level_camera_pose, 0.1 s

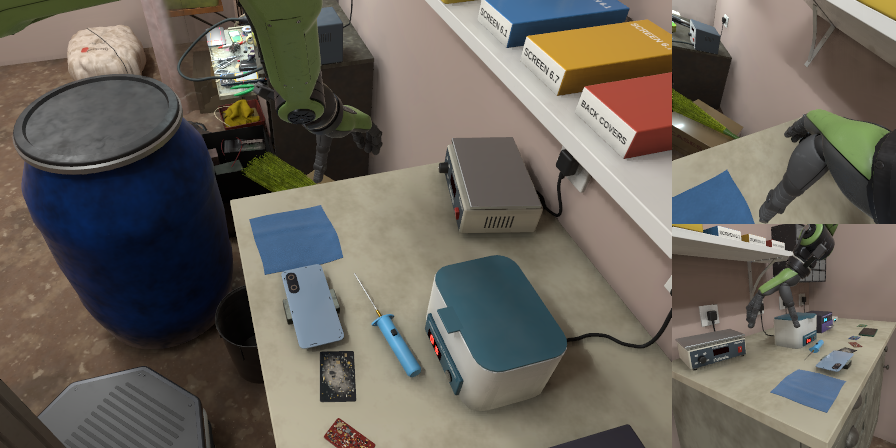R 8 568 714, 0 100 4, 68 -3 73, 96, tips 15 -12 123, 21 106 124, 4 106 125, -13 107 122. Camera 728, 0 71 70, 100 0 0
R502642429500600504568497573096t500500500i500500500m500500500r500500500

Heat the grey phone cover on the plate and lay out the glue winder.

R500649418501600502575498567096
